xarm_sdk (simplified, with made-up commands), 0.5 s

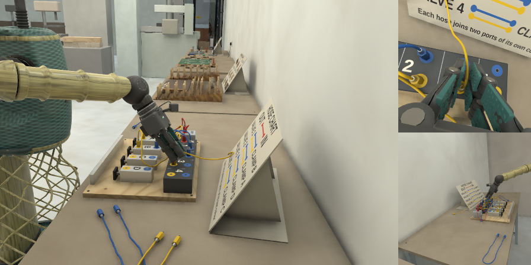R 694 -438 106, 55 -8 -83, -13 -99 0, 12. Base. Camera 748 -1374 501, 1 94 -33, 100 -1 3
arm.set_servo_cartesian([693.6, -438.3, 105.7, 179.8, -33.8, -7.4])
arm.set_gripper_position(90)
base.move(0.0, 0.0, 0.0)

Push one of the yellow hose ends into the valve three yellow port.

arm.set_servo_cartesian([692.5, -438.7, 103.1, 179.9, -33.1, -7.5])
arm.set_gripper_position(190)
base.move(0.1, 0.0, 0.0)
